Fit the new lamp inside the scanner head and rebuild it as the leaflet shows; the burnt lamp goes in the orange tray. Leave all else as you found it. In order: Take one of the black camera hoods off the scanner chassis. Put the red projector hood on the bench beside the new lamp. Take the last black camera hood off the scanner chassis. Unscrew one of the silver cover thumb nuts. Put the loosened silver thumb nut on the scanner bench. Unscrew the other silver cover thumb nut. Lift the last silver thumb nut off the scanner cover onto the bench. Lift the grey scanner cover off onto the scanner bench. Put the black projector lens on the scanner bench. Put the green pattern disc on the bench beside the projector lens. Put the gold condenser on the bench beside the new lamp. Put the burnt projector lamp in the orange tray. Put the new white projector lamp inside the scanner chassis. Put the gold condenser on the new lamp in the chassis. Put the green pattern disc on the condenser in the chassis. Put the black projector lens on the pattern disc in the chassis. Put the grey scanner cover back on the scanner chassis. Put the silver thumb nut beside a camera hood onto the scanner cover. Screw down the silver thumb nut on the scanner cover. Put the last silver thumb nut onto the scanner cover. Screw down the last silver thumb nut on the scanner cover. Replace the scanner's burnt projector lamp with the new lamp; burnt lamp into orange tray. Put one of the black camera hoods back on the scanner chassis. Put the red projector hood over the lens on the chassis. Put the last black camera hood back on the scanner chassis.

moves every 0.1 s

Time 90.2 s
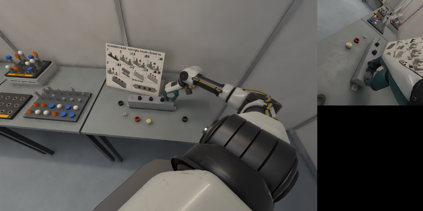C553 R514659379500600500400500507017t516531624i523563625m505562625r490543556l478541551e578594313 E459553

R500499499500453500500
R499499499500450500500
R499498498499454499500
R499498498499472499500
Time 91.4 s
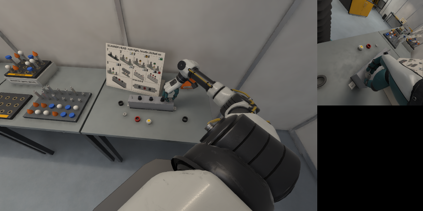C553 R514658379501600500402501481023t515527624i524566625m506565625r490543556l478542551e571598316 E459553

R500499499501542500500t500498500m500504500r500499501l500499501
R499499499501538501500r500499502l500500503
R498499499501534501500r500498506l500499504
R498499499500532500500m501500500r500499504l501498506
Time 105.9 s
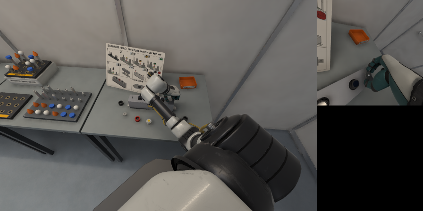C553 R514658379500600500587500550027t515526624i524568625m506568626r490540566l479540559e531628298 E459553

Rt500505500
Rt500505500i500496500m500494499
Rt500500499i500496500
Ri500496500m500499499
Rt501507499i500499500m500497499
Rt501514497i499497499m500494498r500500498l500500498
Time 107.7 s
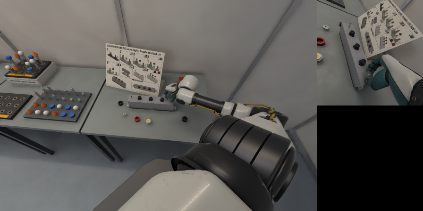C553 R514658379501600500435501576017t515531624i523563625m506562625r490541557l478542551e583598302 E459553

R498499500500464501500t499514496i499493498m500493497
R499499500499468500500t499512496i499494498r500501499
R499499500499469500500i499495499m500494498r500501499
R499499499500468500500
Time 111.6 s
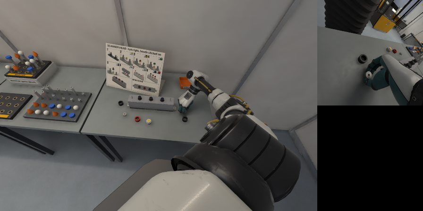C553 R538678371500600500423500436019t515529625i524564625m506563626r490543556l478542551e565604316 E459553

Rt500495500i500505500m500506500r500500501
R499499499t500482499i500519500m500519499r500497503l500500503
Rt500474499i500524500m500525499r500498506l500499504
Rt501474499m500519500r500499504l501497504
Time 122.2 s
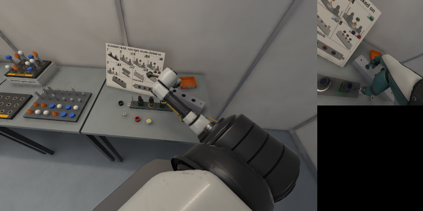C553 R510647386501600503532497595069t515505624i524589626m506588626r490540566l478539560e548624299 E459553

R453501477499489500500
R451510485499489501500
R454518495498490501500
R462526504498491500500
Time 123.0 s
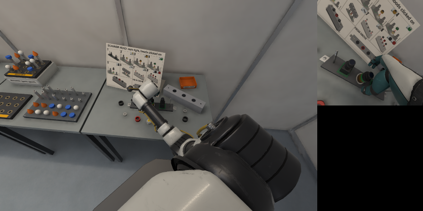C553 R484663382500600500510500600069t515505624i524589626m506588626r490540566l478539560e523631291 E459553

R500503498
R500499499500500500500
R500499499
hold
hold
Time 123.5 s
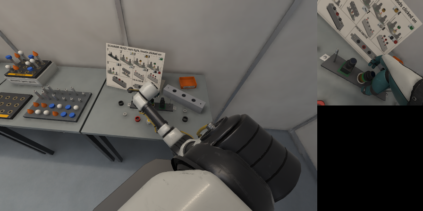C553 R484664382500600500509500600069t515505624i524589626m506588626r490540566l478539560e523631290 E459553

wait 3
R500498499
hold
hold
Rt500503500i500498500m500496500
Rt500505500i500497500m500495500
Ri500497500m500495500
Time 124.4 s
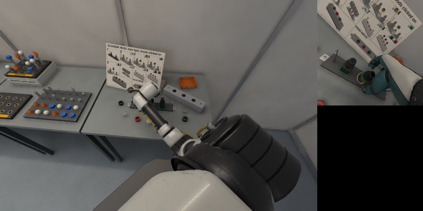C553 R484664382500600500509500600062t515508624i524587626m506584626r490540566l478539560e523631290 E459553

Rt500504500i500497500m500495500
Rt500504500i500496500m500495500
Rt500504500m500495500
Rt500504500i500496500m500495500
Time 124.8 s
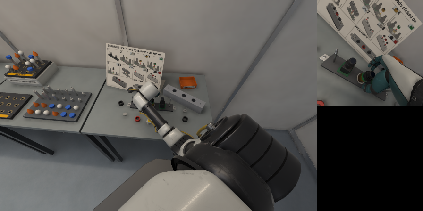C553 R484664382500600500509500600053t515513624i524583626m506578626r490540566l478539560e523631290 E459553

Rt500504500i500496500m500495500
Rt500504500i500496500m500495500
Rt500504500i500495500m500495500
Rt500504500i500495500m501494500
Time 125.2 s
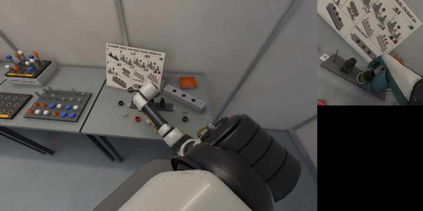C553 R484664382500600500509500600042t515518624i524577626m506572626r490540566l478539560e523631290 E459553

Rt500504500i500494500m501494500
Rt500504500i500494500m500494500
Rt500504500i500494500m500494500
Rt500505500i500494500m500494500
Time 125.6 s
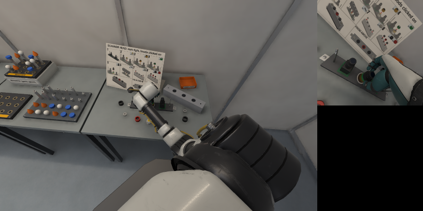C553 R484664382500600500509500600031t515521625i524569626m507565626r490540566l478539560e523631290 E459553

Rt500500499i500493500m500499500
Ri500493500m500500499
Ri500493500
Rt500506500i500498499m500495499
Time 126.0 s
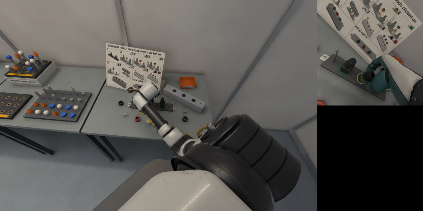C553 R484664383500600500509500600029t515520624i524563626m507565626r490540566l478539560e523631290 E459553

Rt501513498i499496498m499493498r500500497l501501498
R500498498t501514498
R500491498t501514497i499494498m500493497r500500497l501501497
R502482497m500493497r500500497
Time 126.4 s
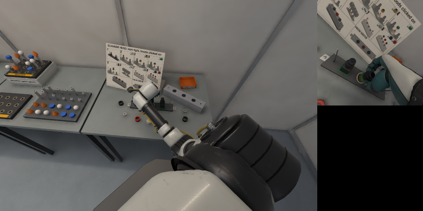C553 R484662382500600500509500600026t515522624i524564626m506564626r490540563l479540557e523631290 E459553

R510475492r500500497l500500498
R520474483r500500497l500500498
R532479475t501514497m500493497r500500497l500500498
R540487469t501516497i499493498m500492497l500501498
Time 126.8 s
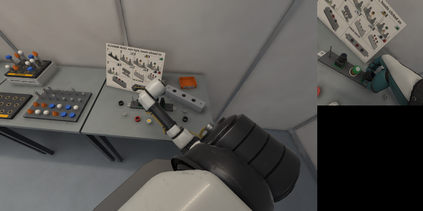C553 R494653375500600500509500600026t516522624i524564625m506563625r490540559l479540554e533631289 E459553

R544497466t501518496i499492498m500491497r500501498l500501498
R543505466r500501498l500501498
R540515468m499491496l500501498
R537524471i498491497r499501499
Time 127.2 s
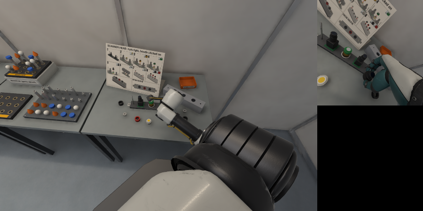C553 R512657361500600500510500600026t516523624i524564626m506563625r490541557l478542552e561626280 E459553

R530534476
R522542482
R513542489r500502499
R505536495
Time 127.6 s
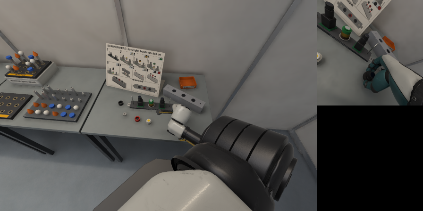C553 R521674355500600500510500600026t516523624i523563625m506563625r490543556l478542551e572622270 E459553

R501523498
R499509500
R499501500
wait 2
R499500500t500511498i499495499m500495498
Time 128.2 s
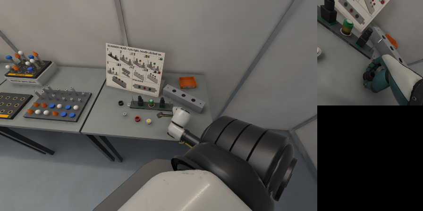C553 R521679355500600500510500600026t516523624i523563625m506563625r490543556l478542551e570623268 E459553

R499501500t500502500i500499500m500499500
Rt500498500i500502500m500502500
Rt500496500i500504500m500504500
Rt500493500i500511500m500511500r500499501l500499501
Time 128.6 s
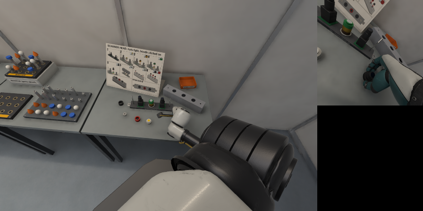C553 R521679355500600500510500600030t515521624i523565625m506565625r490543556l478542551e570623268 E459553

Rt500492500i500513500m500513500r500499502l500500503
Rt500492500i500513500r500498506l501498505
Rt499494500m501506500r500499504l500499503
Ri500505500r500497504l501498503
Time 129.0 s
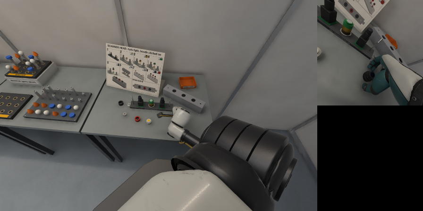C553 R521679355500600500510500600050t515513624i523579625m506577625r490541561l478540556e570623268 E459553

R499500500t500505500i500501500m501500500r500499505l501499504
R497495499t500513499i500495500m500495499r500500503l501500502
R493484499t501520497i500491499m500492498r500501499l500501498
R485473500t501517497i500491499m499492498r500500497l501500497
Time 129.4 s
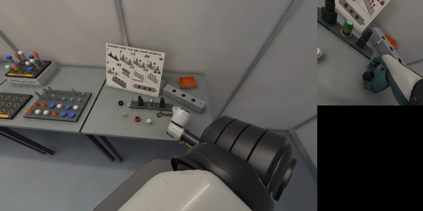C553 R520676354500600500510500600035t515525623i523575625m506573624r490540564l479540558e570623268 E459553

R471467502t500493501i500501500m500502501r500500502l500500502
R460467505m500505502r500500502l500499503
R454470511t499488502r500500502l500500502
R454475518r500500501l500500501
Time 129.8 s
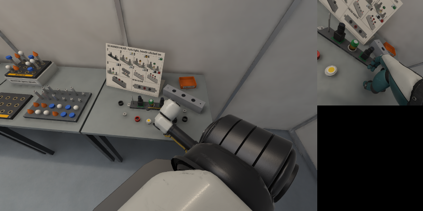C553 R506663357500600500510500600042t515519624i523576625m506575625r490540565l479539559e552631270 E459553

R456479526
R460483534
R466490540
R473498542
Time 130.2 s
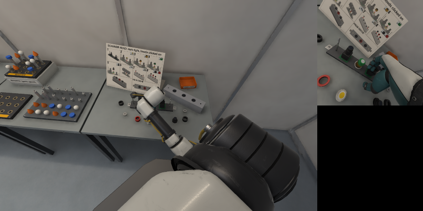C553 R489657370500600500509500600043t515518624i523576625m506576625r490540566l479539559e529633283 E459553

R482509537
R491517526
R496521513
R499519503
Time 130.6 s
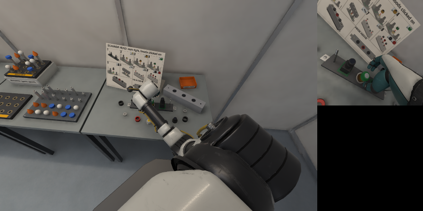C553 R484663382500600499509501600043t515518624i523576625m506576625r490540566l479539559e523631290 E459553

R500512499
R501504498
hold
hold
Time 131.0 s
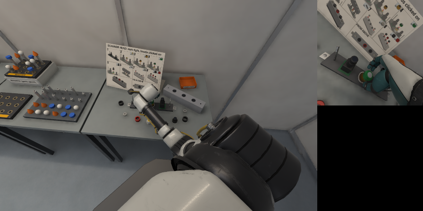C553 R484667382500600500509500600043t515518624i523576625m506576625r490540566l479539559e523631290 E459553

hold
Rt500506500i500496500m500495500
hold
Rt500506500i500496500m500495500
Rt500505500i500496500m500495500
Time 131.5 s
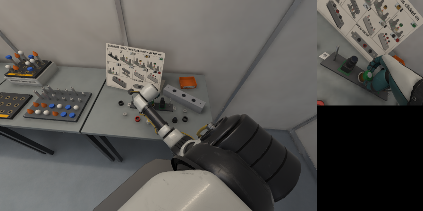C553 R484667382500600500509500600033t515523624i523572625m506571625r490540566l479539559e523631290 E459553

Rt500504500i500496500m500495500
Rt500501500i500496500m500495500
Rt500499500i500496501m500500499
Rt500506499i500499500m500498499
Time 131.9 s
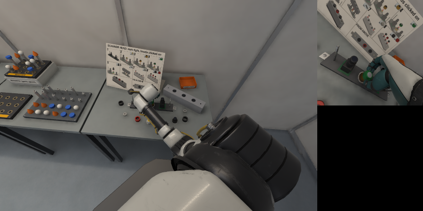C553 R484666382500600500509500600029t515524625i523568626m506567626r490540566l479539559e523631290 E459553

Rt501514497i500498499m500495498r500501498l500500498
Rt501516496i500496498m500494498r500500497l501500497
R500496499t501512497r500500497
R500490498t501512497i499494499m500493498r500500497l501501497
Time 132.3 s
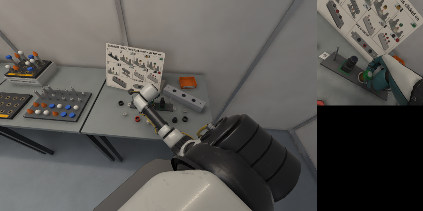C553 R484666382500600500509500600026t515527624i524569625m506568625r490540563l479539557e523631290 E459553

R504483493r500500497
R513479483r500500497l500500498
R522479472r500500497l500500498
R529485464t500513497i499493498l500500498
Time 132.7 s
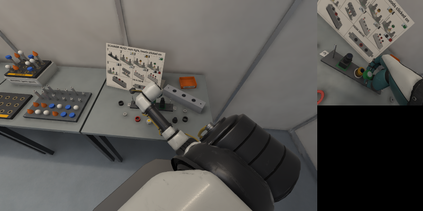C553 R489659376500600500509500600026t516527624i524569625m506568625r490540559l479540554e530632286 E459553

R532494460t501514496i499492498m500492497r500501498l500501498
R530507461t501516496m499491497l500501498
R526520466t501517495i499492498r499501498
R520534474r499501499l500501499
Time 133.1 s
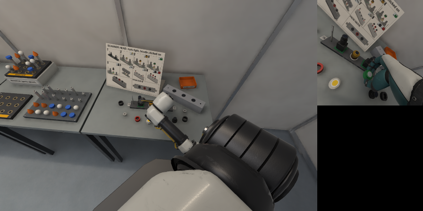C553 R502661361500600500509500600026t515527624i524568625m506567625r490541557l478541552e546633274 E459553

R513541483
R505539492t501515496m501492498r500502499
R501529497t500511497i499494498m501494498
R499515499
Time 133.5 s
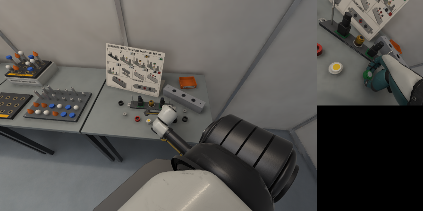C553 R506677356500600500510500600026t515527624i524568625m506567625r490543556l478542551e550632266 E459553

R499504500i499494499
R499500500t501512497i499495499
hold
Rt501513497i499494499
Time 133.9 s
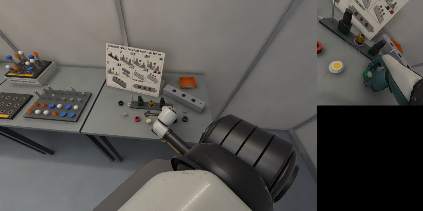C553 R506679356500600500510500600026t515526624i524568625m507567625r490543556l478542551e550632266 E459553

Rt501514497m499493498
Rt501516496i499493498
Rt502517495i499492497m500492497
Rt501510498i499495499m500495499
